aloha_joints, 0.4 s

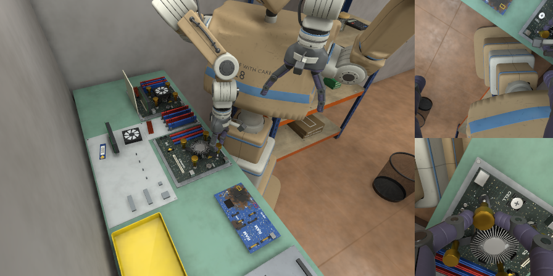R joints 127 -11 -122 112 -42 19 -143, 284 -35 83, 0 0 -100, 100 -9 0, 19, tips 0 -18 146, 0 17 146. L joints 161 17 -111 108 -70 62 -90, 279 155 352, 0 0 -100, 0 -100 0, 126, tips 0 75 146, 0 -74 147. Torso joints 458. Base. Camera 846 180 719, -64 -30 -71, -45 89 3
[2.803, 0.297, -1.935, 1.893, -1.216, 1.086, -1.563, 1.00, 0.000, 0.075, 0.146, 0.000, -0.074, 0.147, 2.221, -0.197, -2.134, 1.953, -0.731, 0.334, -2.502, 0.15, 0.000, -0.018, 0.146, 0.000, 0.017, 0.146, 0.458, 0.000, 0.000, 0.000]

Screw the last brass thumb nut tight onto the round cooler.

[2.803, 0.297, -1.935, 1.894, -1.216, 1.085, -1.562, 1.00, 0.000, 0.075, 0.146, 0.000, -0.074, 0.147, 2.223, -0.196, -2.139, 1.955, -0.724, 0.331, -2.541, 0.03, 0.000, -0.004, 0.141, 0.000, -0.003, 0.138, 0.459, 0.000, 0.000, 0.000]
